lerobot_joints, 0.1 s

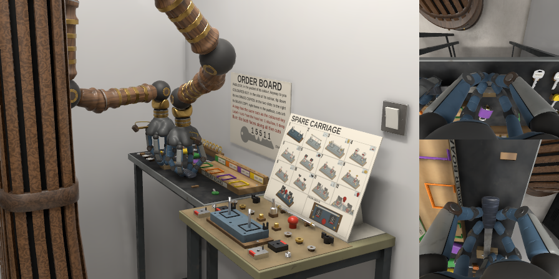R joints -5 48 -101 69 47 -67 -50, 476 204 26, 6 1 -100, -74 67 -4, 36, tips 0 -30 176, 26 7 176, 4 25 176, -24 -7 175. L joints 7 -10 9 102 2 -91 -62, 443 356 35, 1 -1 -100, -70 72 -1, 10, tips 0 10 179, 12 -1 179, 0 -20 179, -21 1 179. Torso joints 679. Base. Camera -354 -1538 598, 46 86 -23, 88 -47 0
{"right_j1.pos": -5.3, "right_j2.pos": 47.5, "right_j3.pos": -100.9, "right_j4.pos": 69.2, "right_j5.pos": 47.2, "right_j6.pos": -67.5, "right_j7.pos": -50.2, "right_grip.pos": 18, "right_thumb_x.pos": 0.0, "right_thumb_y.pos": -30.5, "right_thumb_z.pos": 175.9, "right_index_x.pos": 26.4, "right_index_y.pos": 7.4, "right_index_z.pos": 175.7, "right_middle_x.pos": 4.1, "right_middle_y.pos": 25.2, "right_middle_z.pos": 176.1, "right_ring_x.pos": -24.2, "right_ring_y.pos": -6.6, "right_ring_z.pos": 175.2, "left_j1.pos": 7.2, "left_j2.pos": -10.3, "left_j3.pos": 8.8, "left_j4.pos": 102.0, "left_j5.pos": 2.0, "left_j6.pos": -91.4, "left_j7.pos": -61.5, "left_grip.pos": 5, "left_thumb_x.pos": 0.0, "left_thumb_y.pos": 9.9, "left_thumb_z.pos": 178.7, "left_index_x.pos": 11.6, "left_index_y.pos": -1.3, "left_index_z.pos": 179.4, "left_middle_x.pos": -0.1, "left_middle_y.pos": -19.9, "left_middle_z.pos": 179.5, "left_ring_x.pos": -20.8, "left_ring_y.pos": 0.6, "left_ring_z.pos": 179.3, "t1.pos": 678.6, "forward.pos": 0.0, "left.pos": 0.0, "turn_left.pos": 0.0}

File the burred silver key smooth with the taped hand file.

{"right_j1.pos": -5.9, "right_j2.pos": 47.7, "right_j3.pos": -100.6, "right_j4.pos": 68.7, "right_j5.pos": 47.5, "right_j6.pos": -67.8, "right_j7.pos": -50.3, "right_grip.pos": 11, "right_thumb_x.pos": 1.0, "right_thumb_y.pos": -11.5, "right_thumb_z.pos": 165.2, "right_index_x.pos": 7.5, "right_index_y.pos": -15.6, "right_index_z.pos": 164.6, "right_middle_x.pos": -14.9, "right_middle_y.pos": 2.2, "right_middle_z.pos": 162.1, "right_ring_x.pos": -5.1, "right_ring_y.pos": 14.4, "right_ring_z.pos": 164.1, "left_j1.pos": 7.2, "left_j2.pos": -10.2, "left_j3.pos": 8.8, "left_j4.pos": 101.9, "left_j5.pos": 1.9, "left_j6.pos": -91.3, "left_j7.pos": -61.5, "left_grip.pos": 0, "left_thumb_x.pos": 0.0, "left_thumb_y.pos": -3.9, "left_thumb_z.pos": 170.5, "left_index_x.pos": -10.4, "left_index_y.pos": -0.3, "left_index_z.pos": 165.4, "left_middle_x.pos": -0.1, "left_middle_y.pos": 2.2, "left_middle_z.pos": 166.5, "left_ring_x.pos": 0.1, "left_ring_y.pos": -0.3, "left_ring_z.pos": 167.3, "t1.pos": 678.5, "forward.pos": 0.0, "left.pos": 0.0, "turn_left.pos": 0.0}
